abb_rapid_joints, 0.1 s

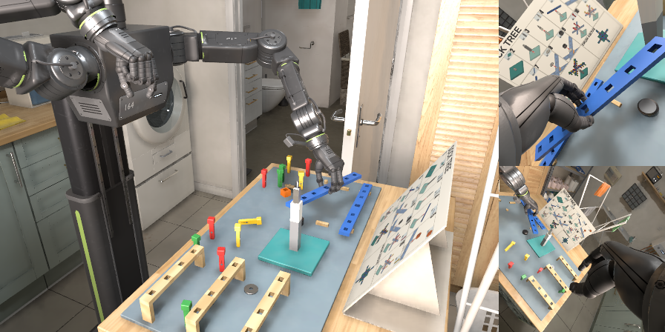R joints 25 113 10 138 111 -65 35, 347 -257 1291, 0 0 -100, 96 26 0, 14, tips 13 20 105, 13 58 105, 5 36 62, -8 34 55, -18 33 50. L joints 91 36 -124 86 58 -28 54, 605 157 946, 0 0 -100, -92 38 0, 23, tips 13 -22 104, 20 -57 105, 5 -57 105, -8 -34 51, -17 -33 46. Torso joints 832. Base. Camera 860 -811 1476, -41 80 -43, 89 45 -2
T_ROB_R: MoveAbsJ [24.7,113.2,10.3,138.1,110.6,-65.3,35.4], vmax, fine, tool0;
T_ROB_R: g_MoveTo 14.2;
T_ROB_R: Set_thumb [12.6,20.5,104.5];
T_ROB_R: Set_index [13.0,58.1,105.1];
T_ROB_R: Set_middle [5.3,36.5,62.0];
T_ROB_R: Set_ring [-8.0,33.7,55.1];
T_ROB_R: Set_little [-17.7,32.7,50.1];
T_ROB_L: MoveAbsJ [90.9,36.0,-123.5,86.0,57.5,-27.6,54.0], vmax, fine, tool0;
T_ROB_L: g_MoveTo 23.2;
T_ROB_L: Set_thumb [13.0,-21.5,104.2];
T_ROB_L: Set_index [19.5,-57.4,105.1];
T_ROB_L: Set_middle [4.7,-57.2,105.3];
T_ROB_L: Set_ring [-7.9,-33.9,50.7];
T_ROB_L: Set_little [-17.4,-32.6,45.9];
Set_torso [832.0];
Set_base [0.0,0.0,0.0];

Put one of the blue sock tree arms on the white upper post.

T_ROB_R: MoveAbsJ [24.8,113.1,10.3,138.1,110.6,-65.3,35.4], vmax, fine, tool0;
T_ROB_R: Set_thumb [12.5,20.5,104.5];
T_ROB_R: Set_index [12.9,57.9,105.0];
T_ROB_R: Set_middle [5.3,36.5,62.2];
T_ROB_R: Set_little [-17.5,32.4,49.7];
T_ROB_L: MoveAbsJ [94.5,33.5,-123.2,86.0,75.4,-25.1,31.7], vmax, fine, tool0;
T_ROB_L: g_MoveTo 8.4;
T_ROB_L: Set_thumb [14.1,-36.1,100.1];
T_ROB_L: Set_index [18.7,-49.8,103.3];
T_ROB_L: Set_middle [5.4,-50.0,102.2];
T_ROB_L: Set_ring [-7.9,-34.0,50.0];
T_ROB_L: Set_little [-17.2,-32.5,45.2];
Set_base [0.0,0.1,0.0];
